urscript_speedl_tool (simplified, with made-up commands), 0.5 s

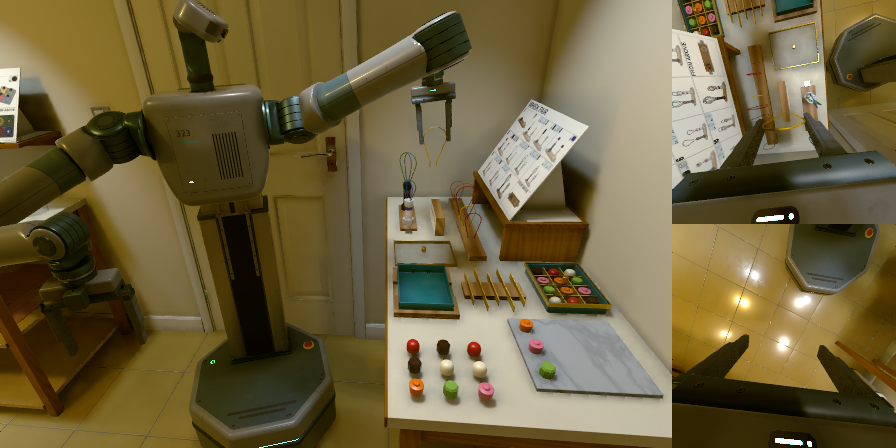R -516 557 602, 0 100 0, 98 0 18, 128. L 301 321 1212, 9 99 -6, -99 10 12, 73. Base. Camera 635, -3 45 89, 100 6 0

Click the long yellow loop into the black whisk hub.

right: speedl(in_tool([0.000, 0.000, 0.000, 0.00, 0.00, 0.00]), a=5)
right: rq_move(0)
left: speedl(in_tool([-0.174, 0.115, -0.063, -0.01, 0.05, 0.02]), a=5)
left: rq_move(129)
set_base([0.000, 0.000, 0.000])
